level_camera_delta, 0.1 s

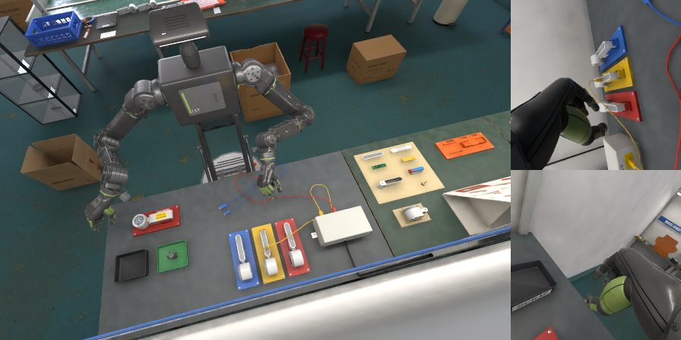R -662 876 261, -14 92 -37, -67 -36 -65, 16, tips 15 25 124, 15 69 125, 6 43 74, -10 40 66, -22 40 59. L 20 891 386, 56 68 -47, 65 0 76, 13, tips 15 -27 124, 15 -66 125, 6 -44 74, -10 -40 66, -21 -39 60. Base. Camera 1043, -6 87 49, 100 7 0

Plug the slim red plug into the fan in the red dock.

R500500500500500500499t500500500i500500500m500500500r500500500l500500500 L494511517500500500501t500500500i500500500m500500499l500500500
